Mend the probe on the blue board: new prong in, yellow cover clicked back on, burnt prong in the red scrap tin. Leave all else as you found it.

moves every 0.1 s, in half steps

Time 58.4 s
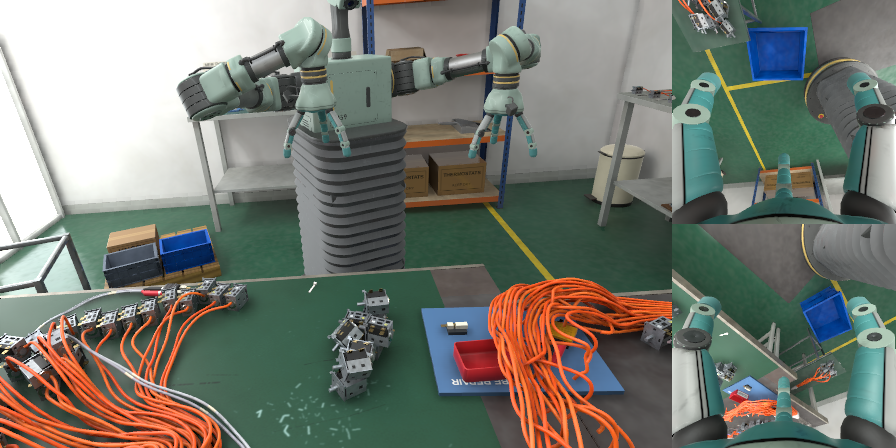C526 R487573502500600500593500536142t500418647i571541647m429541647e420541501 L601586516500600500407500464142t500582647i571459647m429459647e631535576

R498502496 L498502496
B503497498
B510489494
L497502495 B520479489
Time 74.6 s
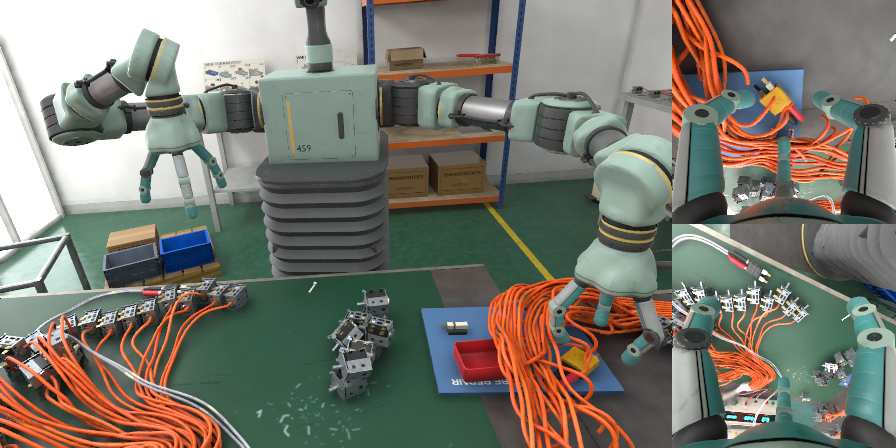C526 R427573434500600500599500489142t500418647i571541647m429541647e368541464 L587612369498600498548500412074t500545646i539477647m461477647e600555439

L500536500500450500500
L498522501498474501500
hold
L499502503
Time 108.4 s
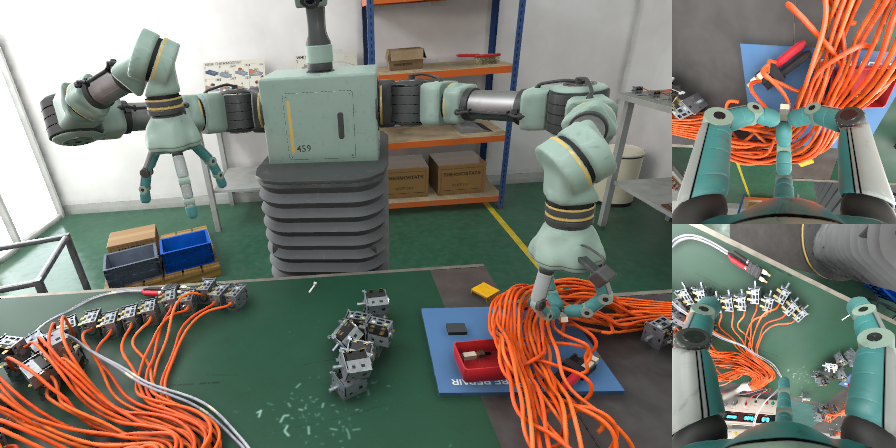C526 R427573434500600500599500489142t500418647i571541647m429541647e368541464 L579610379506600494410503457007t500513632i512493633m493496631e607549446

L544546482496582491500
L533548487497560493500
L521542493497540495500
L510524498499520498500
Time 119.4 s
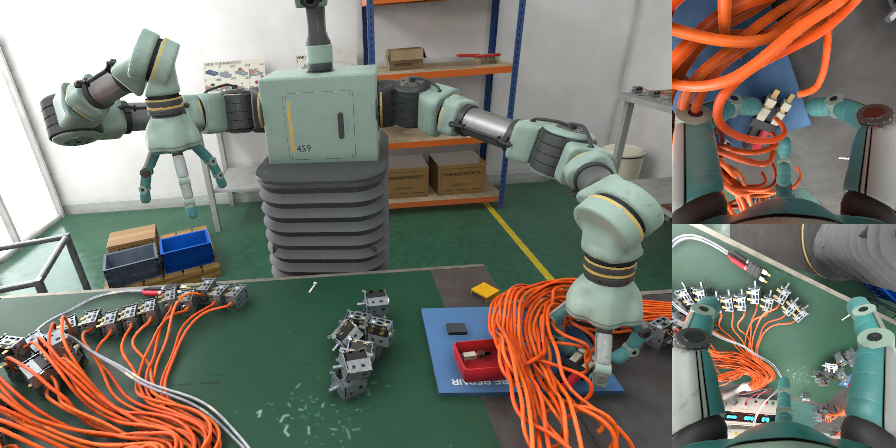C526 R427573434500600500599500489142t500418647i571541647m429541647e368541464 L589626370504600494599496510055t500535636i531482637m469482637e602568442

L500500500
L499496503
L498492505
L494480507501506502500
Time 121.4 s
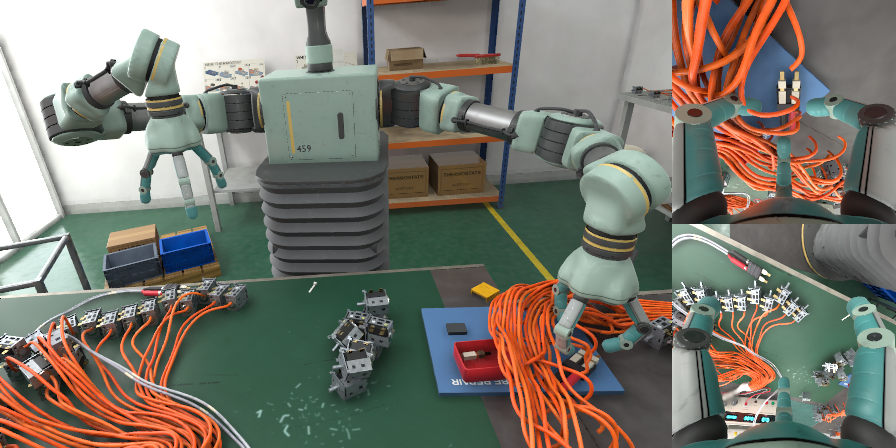C526 R427573434500600500599500489142t500418647i571541647m429541647e368541464 L583616373493600495591504458054t500535636i531482637m470482636e606562445

L469450594
L462468613500502500500
L458486623
L456500628
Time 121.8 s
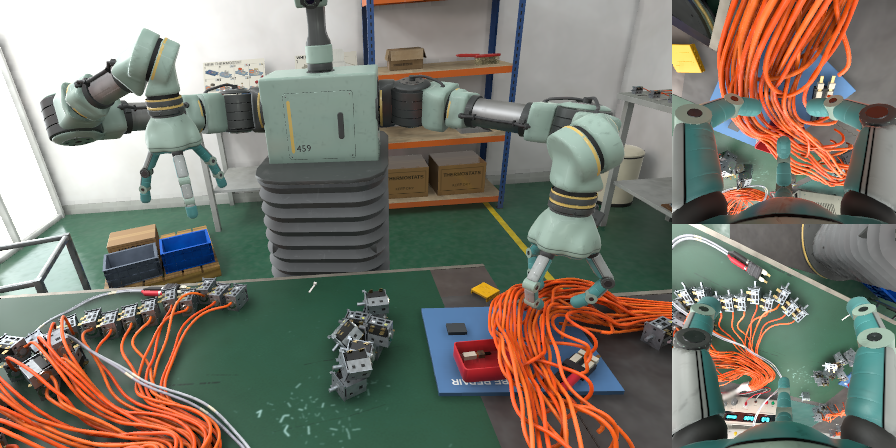C526 R427573435500600500599500489142t500418647i571541647m429541647e368541464 L578609390493600494590504457054t500535636i530482636m470482636e615560455

L454510629501502502500
L456522624501504502500
L459534616
L465548600
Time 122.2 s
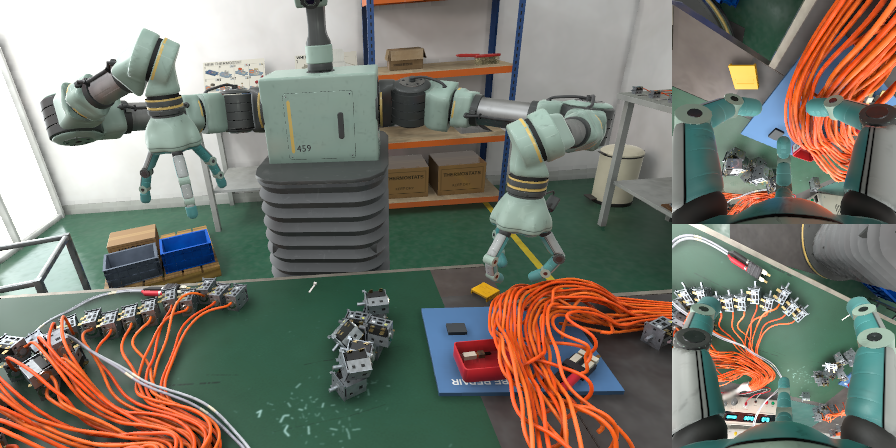C526 R427573435500600500599500489142t500418647i571541647m429541647e368541464 L570611411493600494590504456054t500535636i530482636m470482636e622561466

L470556582
L479552558
L485540540
L492524521
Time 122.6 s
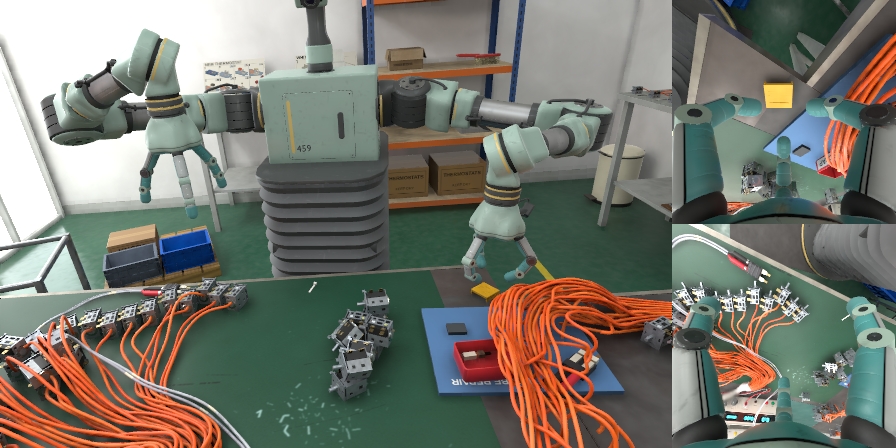C526 R427573435500600500599500489142t500418647i571541647m429541647e368541464 L566620423493600495590504456054t500535636i530482636m470482636e625564471

hold
hold
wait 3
L500502500
hold
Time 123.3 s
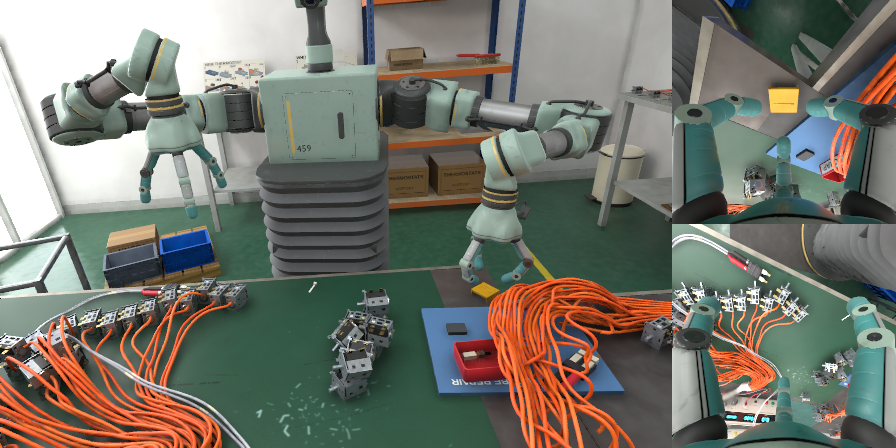C526 R427573434500600500599500489142t500418647i571541647m429541647e368541464 L566621424492600495590505456054t500535636i530482636m470482636e625565471

hold
hold
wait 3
L500520504500502500500
L498538505
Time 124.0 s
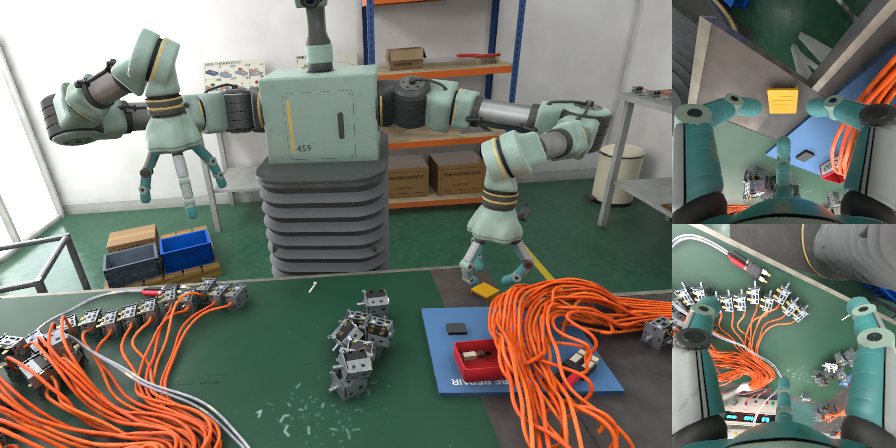C526 R427573435500600500599500489142t500418647i571541647m429541647e368541464 L566623424492600495589505455054t500535636i530482636m470482636e625565471

L498548505
L497542503
L499532503499500498500
L499524503
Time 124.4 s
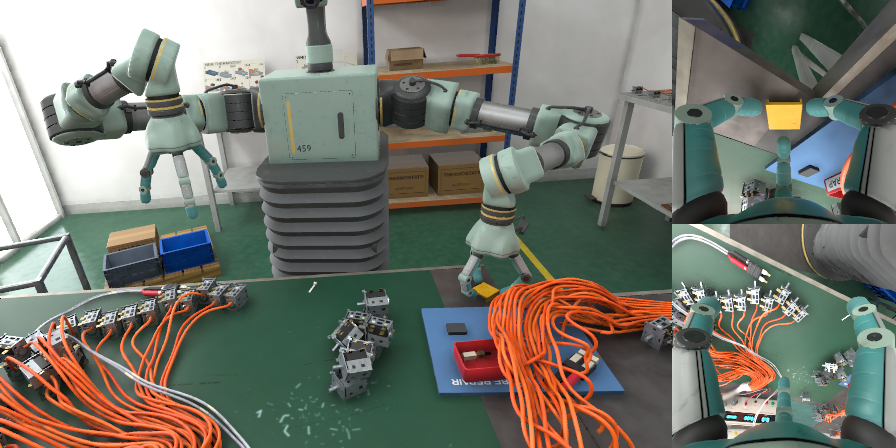C526 R427573434500600500599500489142t500418647i571541647m429541647e368541464 L566630424493600495589504455054t500535636i530482636m470482636e625568471

hold
hold
hold
hold
L498506501t500492496i496503496m507504496
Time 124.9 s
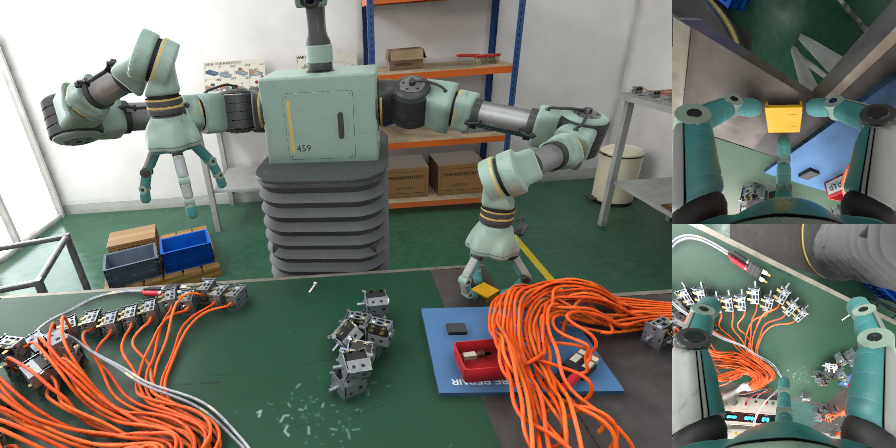C526 R427573435500600500599500489142t500418647i571541647m429541647e368541464 L566630424493600495589504455054t500535636i530482636m470483636e625568471

L498508501t500490497m508505497
L499508503i496502497m503502497
Lt500502501i501499500m503502499
Lt500505502i497502499m503502498
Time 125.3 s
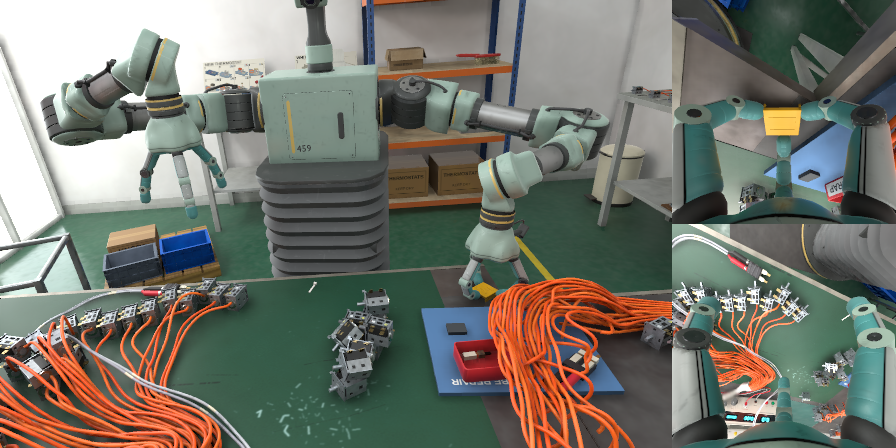C526 R427573434500600500599500489142t500418647i571541647m429541647e368541464 L566631424493600495589504455043t500529634i527484633m477486633e625568471

L499504503t500501500i494505497m507504496
Lt500497499i490506495m509505495
L500500500i492504496
L499484498t500493497i489506496m509505498
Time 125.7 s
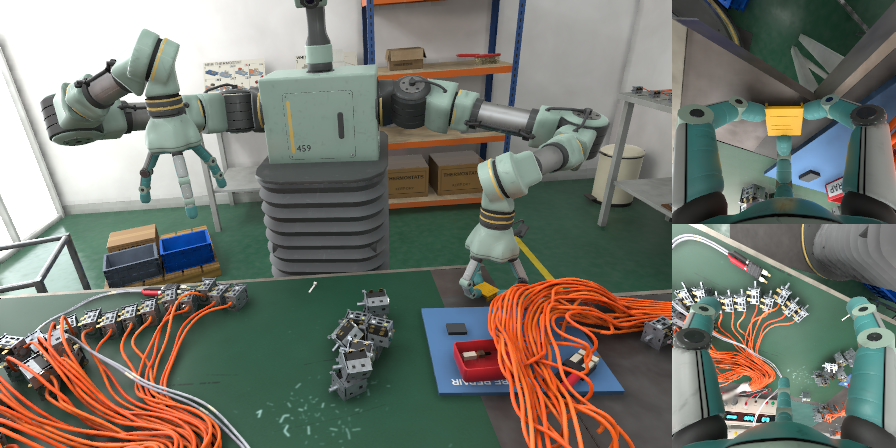C526 R427573435500600500599500489142t500418647i571541647m429541647e368541464 L566631424493600495589504455038t500530634i525485632m481489630e625568471

L502464495t500493496
L504438485t500495496i494505498m504503500
L506422475
L513416457i494506497
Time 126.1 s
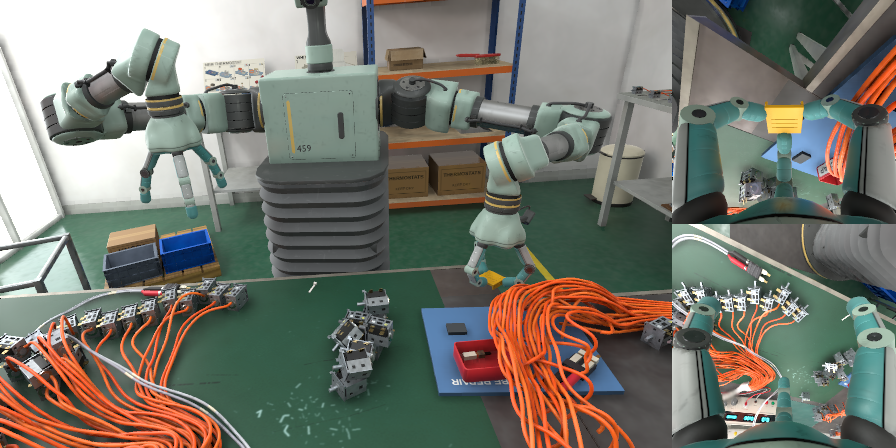C526 R427573435500600500599500489142t500418647i571541647m429541647e368541464 L567621421493600495589504455037t500530633i524485633m481490632e625565470

L520420438t500494497i493506496m505503497
L529432410500498500500t500493497i492507496m506503496
L536448388t500492497i492508495m507504496
L541468371500496500500
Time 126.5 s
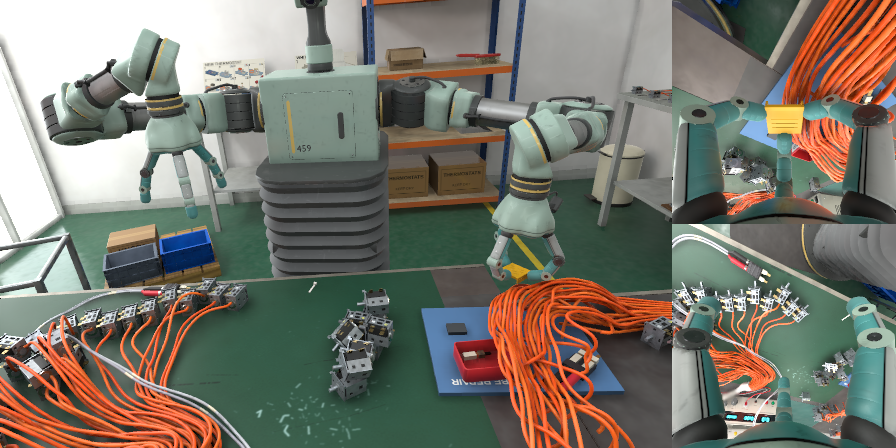C526 R427573434500600500599500489142t500418647i571541647m429541647e368541464 L572610405493600495590504456037t500530633i524486633m482490631e621562464

L545484364
L546504362t500492496
L544520367499498498500
L539542385
